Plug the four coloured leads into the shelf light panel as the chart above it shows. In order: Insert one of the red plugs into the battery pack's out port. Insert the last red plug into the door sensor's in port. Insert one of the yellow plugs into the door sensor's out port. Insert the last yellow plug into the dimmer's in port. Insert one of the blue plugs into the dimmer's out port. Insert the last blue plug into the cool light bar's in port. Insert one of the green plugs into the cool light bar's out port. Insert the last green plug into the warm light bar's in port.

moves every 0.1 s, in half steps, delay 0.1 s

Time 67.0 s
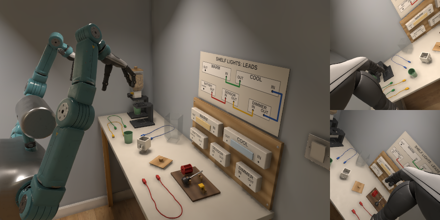C520 R452560486500600500581500558096t515488623i521606624m504606625e428569428 L387570573500600500419500442096t515512623i521394624m504394625e330582556

hold
Rm500498500
Ri498500500m500481499
Ri496500500m500456485
Ri495500500m501444462
Rm502457456
Ri498500500m502480467
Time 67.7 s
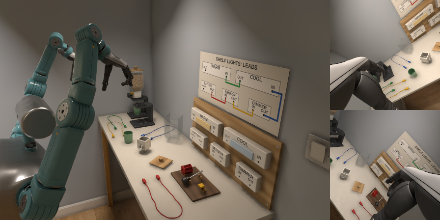C520 R452560486500600500581500558074t515488623i517605624m505549593e428569428 L387570573500600500419500442096t515512623i521394624m504394625e330582556

hold
Rm501498493
Ri499499500m500500495
R501510493499494498500t500506501i499494501
R505524481497486497500t500511501i499489501
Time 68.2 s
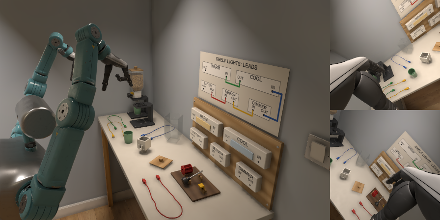C520 R452561485501600499580500560067t515491624i515601625m506544574e430569427 L387570573500600500419500442096t515512623i521394624m504394625e330582556

R512544461494476496500t500512501i500486501
R515564446493468494500t500513500i500487500
R517578435493460492500t500512500i500488500
R518588428490454491500t500513500i500488500e587564400
R518592422489450489500t500514500i500487500
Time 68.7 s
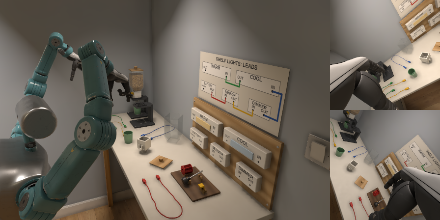C520 R457577472508600495559499580040t515508624i515583625m506544574e453580405 L387570573500600500419500442096t515512623i521394624m504394625e330582556

R517596420491450489500t500512500i500488500
R519596419493450488500t500510500i500488500
R521596418495448487500t500509500i500495500
R519596419495448487500t500508500i500495500e520596395
R519596419497450486500t500505499i501492498e502596392
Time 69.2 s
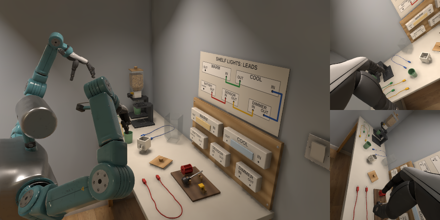C520 R463605449524597497513499599017t515525624i515569625m506544574e465603379 L387570573500600500419500442096t515512623i521394624m504394625e330582556

R518586426497456486500t500499500i500499500e485586398
R514566443498466490500t500500499i500499500e479566422
R509542464500478494500t501516496i502487496m500500498
R504520483499488498500t500502500i499500500m500500501
Rt501508499i501492498m500500499
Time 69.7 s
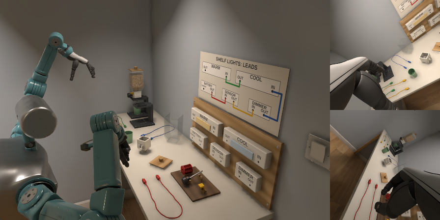C520 R465617438531595503490500600003t516534622i517558623m506543573e461618361 L387570573500600500419500442096t515512623i521394624m504394625e330582556

Rt499494502i498508502m500500501
hold
Ri499506502
R499494498 L497494499
R497484499e505494507 L497484497e498486494
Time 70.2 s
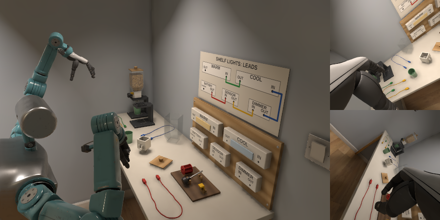C520 R465617438531595503490500599012t515528624i515566626m506544574e461618361 L387570573500600500419500442096t515512623i521394624m504394625e330582556

R497470497t500499500e506484510 L496470495e497472493
R497458497501500497500e503472512 L496456495502500499500e498460490
R497448497e503466514 L497448499e506454487
R500444500e503460518 L498444501e509448484
R501446502e499458513 L500448500500500500500e507450484
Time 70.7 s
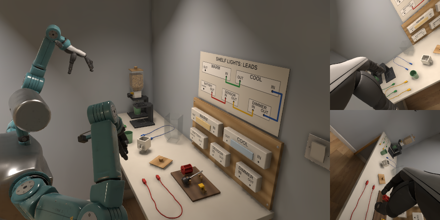C520 R465605437532595504490500599013t515527624i515566626m506544574e463611365 L386558572501600501419501442096t515512623i521394624m504394625e330571552

R500452500e497460508 L500452500e504454488
R500456500e495462504 L500456500e503456490
R500458500e495462504 L501458502e501456491
R500458500e495462504 L501458502e501458491
R500456500e496460506 L500454500e504454488
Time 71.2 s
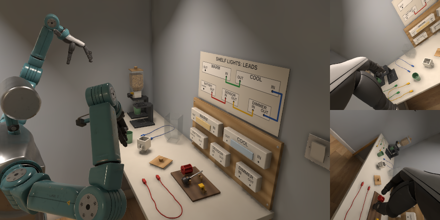C520 R465593437532595503490500599013t515527624i515566626m506544574e461600366 L386546572501600501419501442096t515512623i521394624m504394625e331559549

R501456502e496462506 L502456499e504456488
R503460501e495462504 L503460501e503458490
R503460501e495464504 L503462503e503460492
R501458502e497464508 L503458501e506458489
R501460502e497466510 L503458501500500500500e506458489
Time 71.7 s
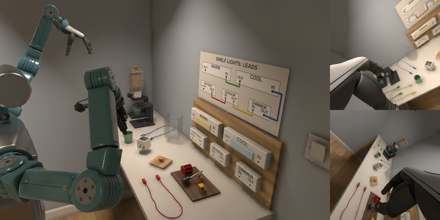C520 R465581438531595503490500599013t515527624i515566626m506544574e460590368 L386533572501600500419501442096t515512623i521394624m504394625e332548546

R503466501e496470506 L503466503e502464495
R503476501499500503500e497476503 L503478503e497472503
R503488501e500490506 L503490503e497486508
hold
R501500502
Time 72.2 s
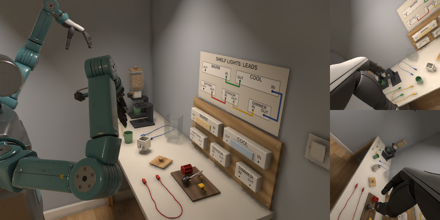C520 R465577438530595503490500599013t515527624i515566626m506544574e460586370 L387530573500600500419501442096t515512623i521394624m504394625e332542547

hold
hold
hold
B501500502
B507502509
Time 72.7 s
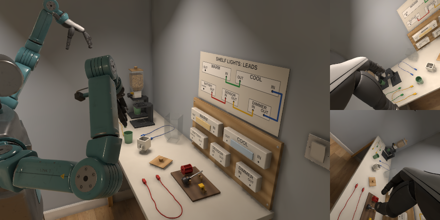C520 R465577438530595503490500599013t515527624i515566626m506544574e460586370 L387530573500600500419501442096t515512623i521394624m504394625e332542547

L501500502498500501500 B516505521
L502502506 B527508535
B537511548
B544513558
B550516565
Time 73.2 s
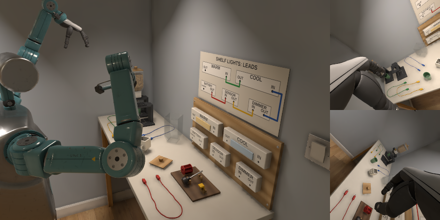C520 R474577475529595508473500596013t515527624i515566626m506544574e478586401 L374530595500600500430500429096t515512623i521394624m504394625e326542557

B554518571
B556519574
R499500503 B555518575
B553518572
B550516567
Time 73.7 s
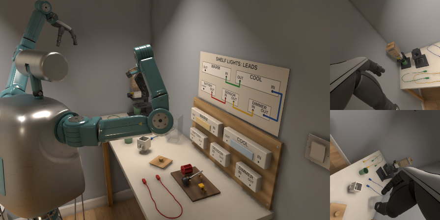C520 R474577537526595516448500585013t515527624i515566626m506544574e498586467 L345530625500600500452500412096t515512623i521394624m504394625e309542575

B545514560
B538512550
B529509539
B520506526
B509503513
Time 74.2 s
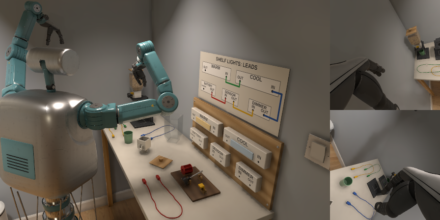C520 R467577571524595519435501576013t515527624i515566626m506544574e501586510 L326530638501600500466500406096t515512623i521394624m504394625e296542584

hold
hold
hold
hold
hold
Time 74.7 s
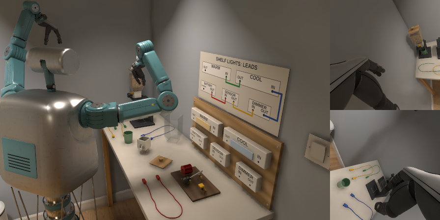C520 R467577570523595520435500576013t515527624i515566626m506544574e501586511 L326530637500600500466500406096t515512623i521394624m504394625e296542584

L500500500
hold
hold
hold
R505514485500494500500
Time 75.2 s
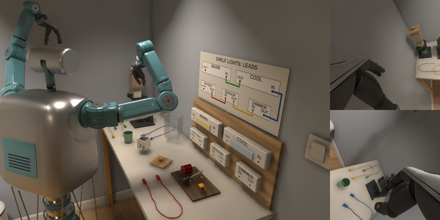C520 R467577570523595520435500576013t515527624i515566626m506544574e501586511 L326530637500600500466500406096t515512623i521394624m504394625e296542584

R511532468502486499500
R521558444502474499500
R527576427501466497500
R527580422501466497500
R522572426503466497500
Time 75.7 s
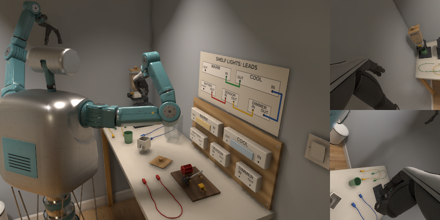C520 R472592556520594526420500560013t515527624i515566626m506544574e503593484 L326530637500600500466500406096t515512623i521394624m504394625e296542584

R523572428501466497500e450434322
R527578422502464499500e434438346
R532586414504462500500
R533588411504460499500
R533590411504460499500
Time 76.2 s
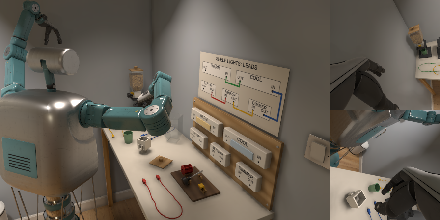C520 R478613536511593534405500531013t515527624i515566626m506544574e488581447 L326530637500600500466500406096t515512623i521394624m504394625e296542584

R531590412504458499500
R531590412504458499500
R531590412504458499500
R531590412502460499500
R530590415501460497500
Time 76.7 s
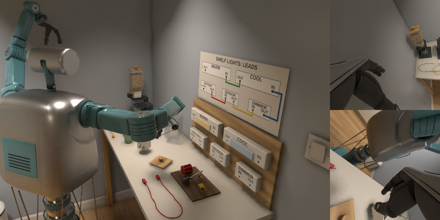C520 R485636513497592540400499495013t515527624i515566626m506544574e480582437 L326530637500600500466500406096t515512623i521394624m504394625e296542584

R529592417501458497500
R531594421502458499500
R527586433502464499500
R519566451502474499500
R510540470499482498500
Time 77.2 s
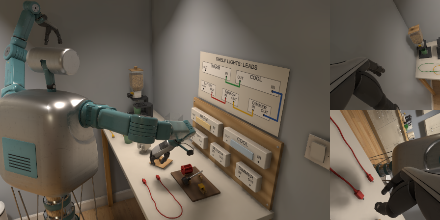C520 R492659494483590540407499463013t515527624i515566626m506544574e481585438 L326530637500600500466500406096t515512623i521394624m504394625e296542584

R504518488
hold
hold
hold
R500512500500498500500
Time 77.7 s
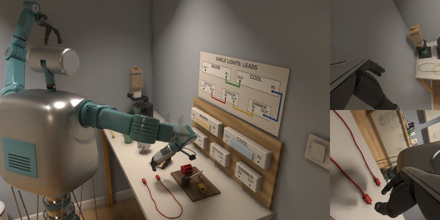C520 R492660493483591539408500461013t515527624i515566626m506544574e482585439 L326530637500600500466500406096t515512623i521394624m504394625e296542584

R500524500
R500538500500496500500
R499546498500496500500
R497542499
R498530501t500502500i500496500
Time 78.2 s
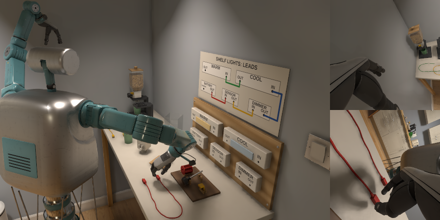C520 R492669493482591538409499458013t515527624i515566626m506544574e485587442 L326530637500600500466500406096t515512623i521394624m504394625e296542584

R500520500t500504500i500494500
R500514500t500504500i500494500
R500508500t500504500i501493499
Rt500504500i501494500
Ri501494500
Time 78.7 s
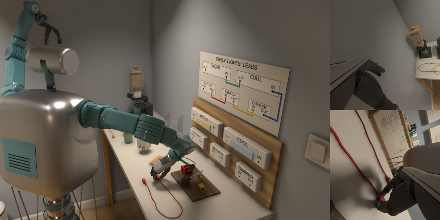C520 R491672493482591538409499458005t515532624i515560626m506544574e486588443 L325530637500600500466500406096t515512623i521394624m504394625e296542584

Rt500499500
Rt501506498i502492497m500500499
Rt502513496i503486494m500500497
Rt502519494i503481492
Rt502517494m500500497
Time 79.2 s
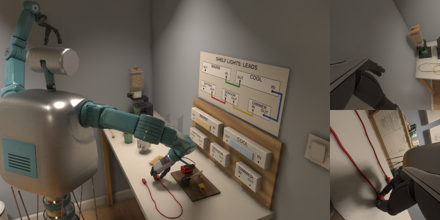C520 R491672493482591538409499458002t515534624i516557626m506544572e486588443 L325530637500600500466500406096t515512623i521394624m504394625e296542584

Rt501517494m500500497
Rt502517494m500500497
Rm500500497
Rm500500497
hold
R503498501m500500497
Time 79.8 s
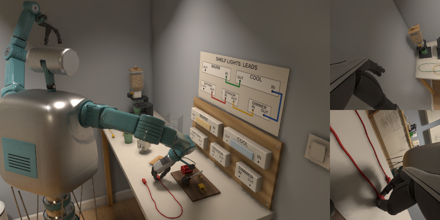C520 R491672493482591538409499458002t515534624i516557626m506544567e486588443 L325530637500600500466500406096t515512623i521394624m504394625e296542584

R503488501501504497500
R508468510502514499500t502514496i503484494m500500497
R516446524500532500500t501508498i502489497
R532442541500548500500t501507498i502491497m500501498
R543452554500558500500
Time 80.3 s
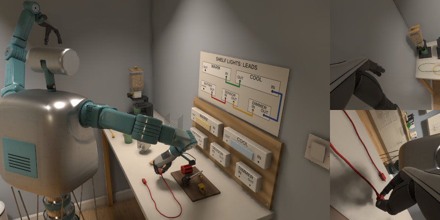C520 R497662499493591541402500483003t515533624i516557626m506545563e483586440 L326530637500600500466500406096t515512623i521394624m504394625e296542584

R552466565500562500500
R557474572500566500500i501492497
R562482579500566500500
R565490586500566500500t501510497i501490496
R568494589500566500500t502512497i502488496
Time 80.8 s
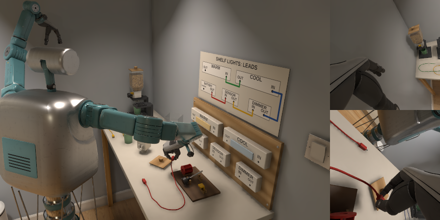C520 R511657517514591539406500534004t515533624i516557626m506545563e486587443 L326530637500600500466500406096t515512623i521394624m504394625e296542584

R567498587502566499500t502514496i502486495
R564498584502566499500t502516495i502485494
R560498579502564499500t502517494i502483493
R560498573500562500500t502518494i503482493
R559500567499558498500
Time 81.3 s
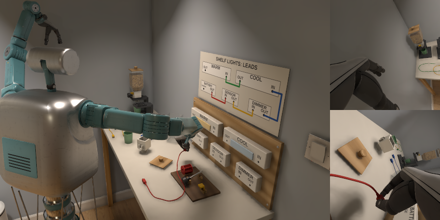C520 R529656537533591525440500580003t515534624i516557625m506545563e493588453 L326530637500600500466500406096t515512623i521394624m504394625e296542584

R551500551499544498500
R536500531501524497500
R520500511502510499500t502515495i502485494
R510500503t502509497i501490496
Rt502507498i501492497
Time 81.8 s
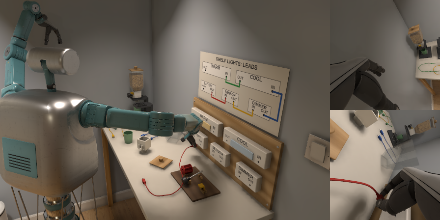C520 R537656544537591517459499591003t515533624i516557625m506545563e496588458 L326530637500600500466500406096t515512623i521394624m504394625e296542584

R500500500499500498500
Rt501508498
hold
hold
R506500504
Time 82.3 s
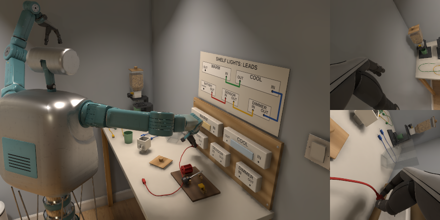C520 R537656544538591517459500591004t516533624i516557625m506545563e496588458 L326530637500600500466500406096t515512623i521394624m504394625e296542584

R512500508499502503500
R515500509
R513500506500500500500
R510500504
R509500505
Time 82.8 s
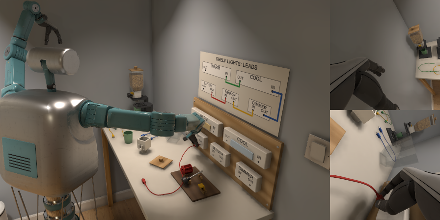C520 R540656546537591517460500591004t516533624i516557625m506545563e497590461 L326530637500600500466500406096t515512623i521394624m504394625e296542584

R510500504500498500500
R512498504t500511497i501491497
R512500502501498497500t500513496i502489497
R509500501t499515495i502487495
Rt499516495i503485495
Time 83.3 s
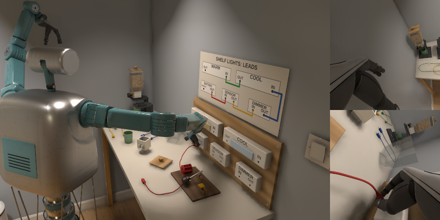C520 R541656547537591517458500591003t518534624i516557626m506545563e498590462 L325530637500600500466500406096t515512623i521394624m504394625e296542584

Rt499517494i503483493
Rt499518494i503482493
R509500501500496500500t500528488i504472486m500500501
R516500502501488497500t503540477i508461474
R523500504503484497500t503541476i509460473
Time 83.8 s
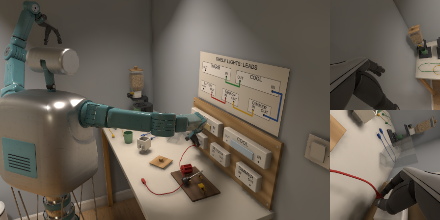C520 R542656547536591520453500588001t519535624i517557625m506545564e498591463 L325530637500600500466500406096t515512623i521394624m504394625e296542584

R523500504502484495500t502541477i508459473m500500499
R523500504500488496500
R525504503500490496500t500538478
R526504505503492497500t501538478i509457472
hold
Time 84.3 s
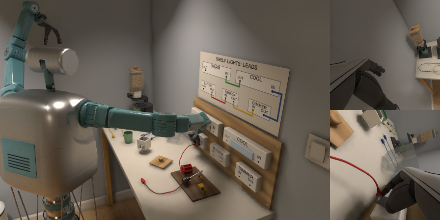C520 R543655547535591525443499582000t524540622i516560626m507545563e499593466 L325530637501600500466500406096t515512623i521394624m504394625e296542584

R519504503501506497500
R512504502499516498500
R506504500499524498500
R499504498498528501500
R497504499499524503500
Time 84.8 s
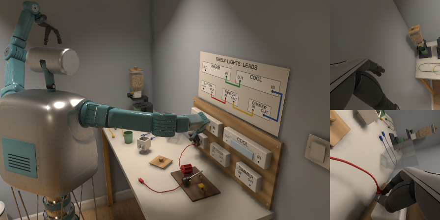C520 R543656547537591518456500590000t523541622i515560626m507545563e498591464 L325530637500600500466500406096t515512623i521394624m504394625e296542584

hold
R500502496500506500500
hold
hold
hold
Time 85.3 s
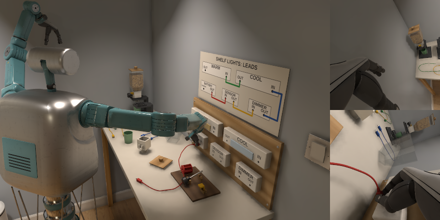C520 R543656547538591517459500591000t523541622i515561626m507545563e498591463 L326530637500600500466500406096t515512623i521394624m504394625e296542584

hold
hold
hold
R500500500500500500500
Rt500534479
